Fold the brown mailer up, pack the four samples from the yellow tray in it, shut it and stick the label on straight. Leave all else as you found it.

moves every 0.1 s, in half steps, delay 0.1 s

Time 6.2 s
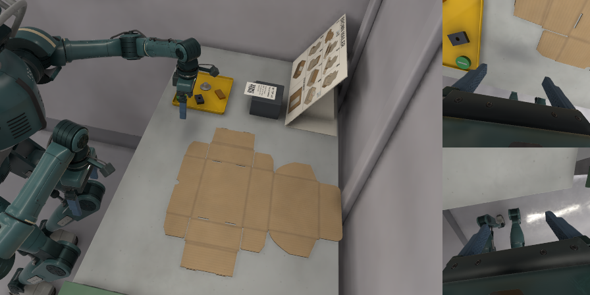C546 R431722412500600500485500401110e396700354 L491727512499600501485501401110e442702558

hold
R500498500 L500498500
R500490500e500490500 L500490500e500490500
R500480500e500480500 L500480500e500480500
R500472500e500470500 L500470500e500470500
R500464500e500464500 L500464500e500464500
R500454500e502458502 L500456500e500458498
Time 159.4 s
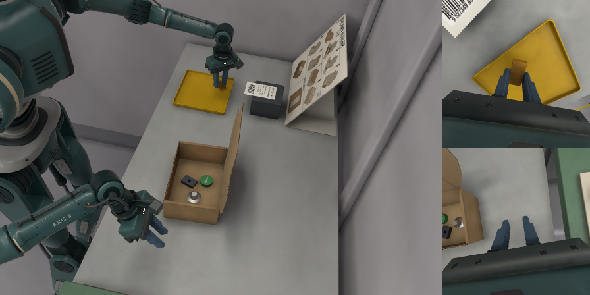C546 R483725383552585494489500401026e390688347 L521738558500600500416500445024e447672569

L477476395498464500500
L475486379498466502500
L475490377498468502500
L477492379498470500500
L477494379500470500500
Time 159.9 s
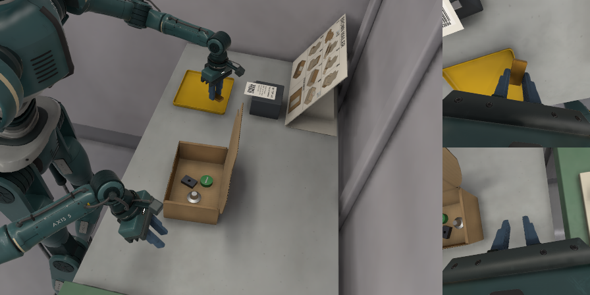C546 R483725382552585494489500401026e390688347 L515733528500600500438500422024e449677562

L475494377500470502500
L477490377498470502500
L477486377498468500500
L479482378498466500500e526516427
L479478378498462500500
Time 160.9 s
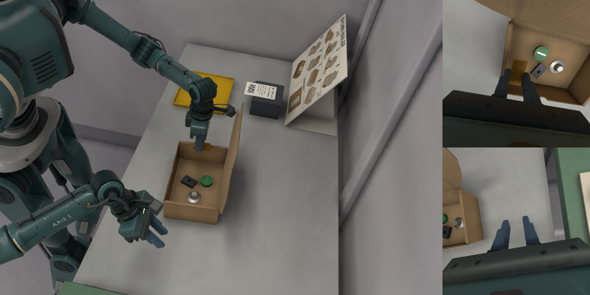C546 R483725382552585494489500401026e390689347 L503734464500600500487500401024e457688522

L498590492498500500500
L498560500
L500538502
L502524502
L500512502
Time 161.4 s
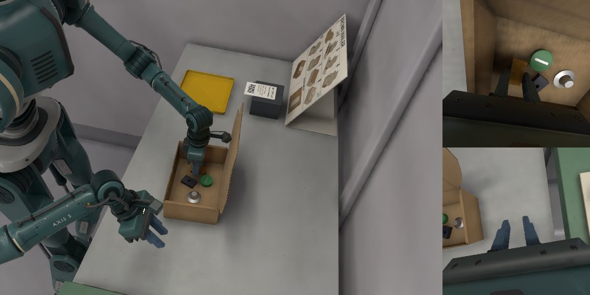C546 R483725382552585494489500401026e390689347 L503752462500600500487500401024e454692519

hold
hold
L500502500500500500515
L500502500500500500514
hold
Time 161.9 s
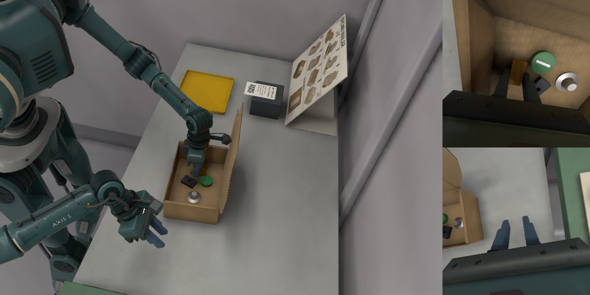C546 R483725382552585494489500401026e390689347 L503753462500600500487500401034e454692519

hold
L498484502
L496454502
L494428500e514484518
L492412500
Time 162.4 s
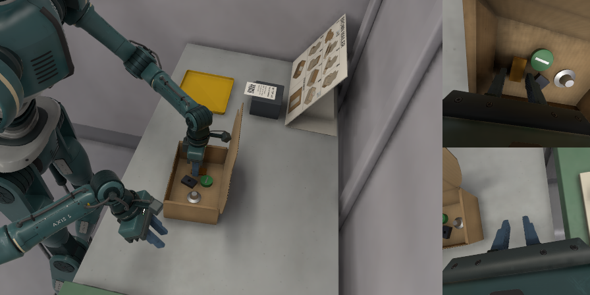C546 R483725382552585494489500401026e390688347 L502746463500600500487500401038e455691522

L492412502
L492420502
L494444500
L498476500
hold
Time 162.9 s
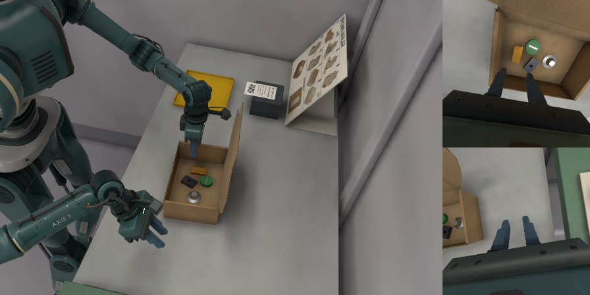C546 R483725382552585494489500401026e390688347 L500727463501600500487500401038e458687524

hold
Le510488508
L500500498e522470519
Le531456525
Le531450525
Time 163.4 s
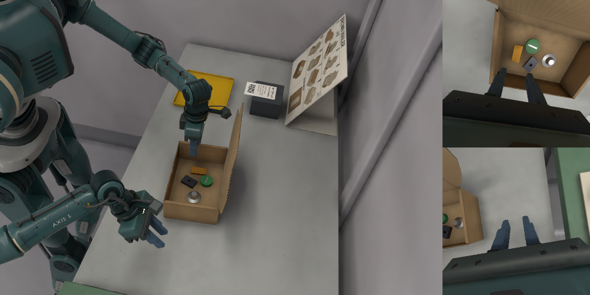C546 R483725382552585494489500401026e390688347 L500727463501600500487500401038e463681527

Le531448521
L500498500e528446517
Le526446513
L498500498e526444509
Le524442505
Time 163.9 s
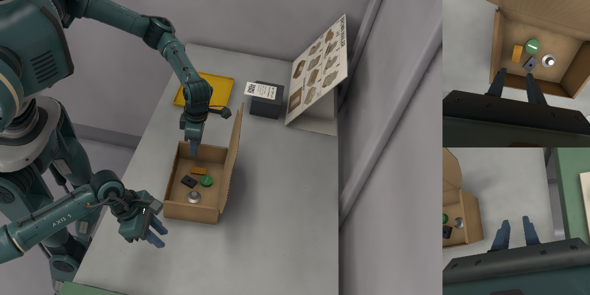C546 R483725382552585494489500401026e390689347 L500727463501600500487500401038e470666531

Le520442503
Le516448500
hold
hold
hold
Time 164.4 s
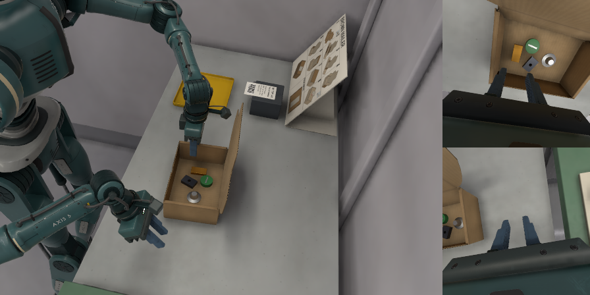C546 R483725382552585494489500401026e390688347 L500727463501600500487500401038e474657531

hold
R504498502502482500504 L504496508498518500500
R512494506502464500500 L511490520494538500500
R530484509504450500500 L525480541492552498500
R546478515506440502500 L542470561490562496500e491476558
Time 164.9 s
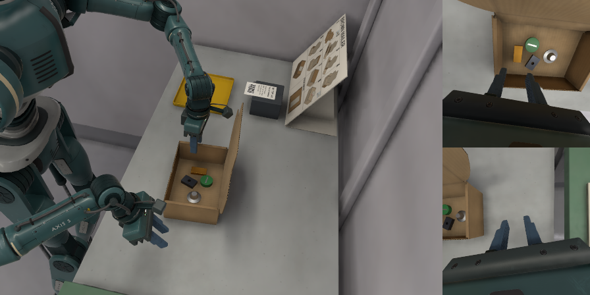C546 R486724384552585508512502401030e391683343 L503724467500600496463497407038e473655537

R560472514506436502500 L560464573490564498500e489470558
R570470510506434500504 L570464576490562498500e491476544
R574470508506432500500 L578462568490564498500
R574470510506432500500 L582462560490568496500
R568470516506432500500 L575462542490570496500
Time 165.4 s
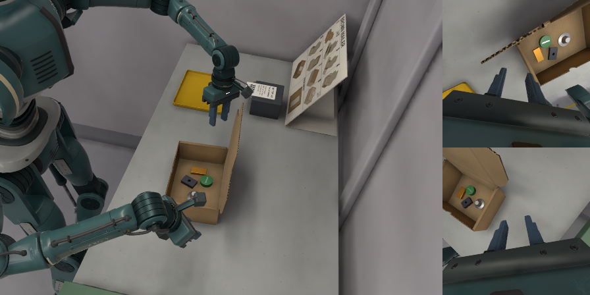C546 R505716387535584541568508427034e413680345 L522714486496599486417489445038e471649546

R561470522504432500504 L563464526490570496500
R549470529504436500500 L542468503490568496500
R539470533504440500500 L526472487490564496500
R529474535504452500500 L509476480492552498500
R519480532502468500500 L499480480496538498500
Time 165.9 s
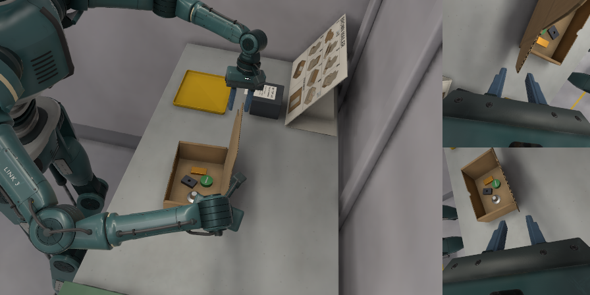C546 R517707395504582557597511476038e440672359 L532706487488597481401488503038e475647536

R509490520500484500500 L496488486498520498500
hold
R500500500500500500500
L500502500500500500500
hold
R500502500 L500502498
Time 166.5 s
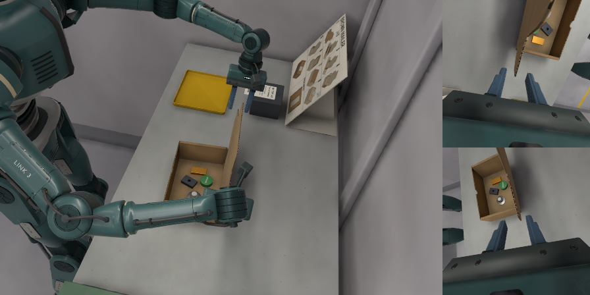C546 R518706397500582558598511484038e444670362 L532704485487597481401489512038e475647535

R502512506 L498512498e500498500
R502522512500498500495 L496526496500500500495
R504528516 L496530496
R504528514500498500488 L494532496500500500490
R502526514 L494530496
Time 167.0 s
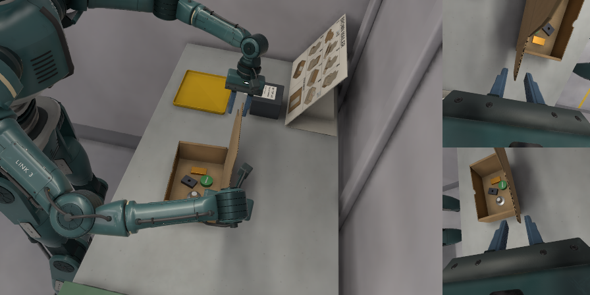C546 R519711400499582558598512485029e444672365 L531709485487597481401489512029e475649535

R502524514500498498500 L494530496
R502516510 L498518496
R502506504500498500500
R500500500
R500498500500500500476 L500500502500502500476
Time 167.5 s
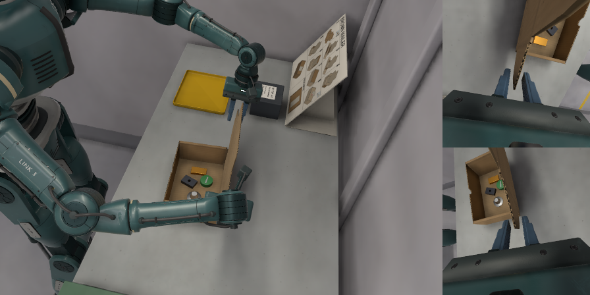C546 R520715402499581558599511487024e445673367 L530714484487597481401489512024e474651534

hold
L500500500500500500500
hold
hold
hold
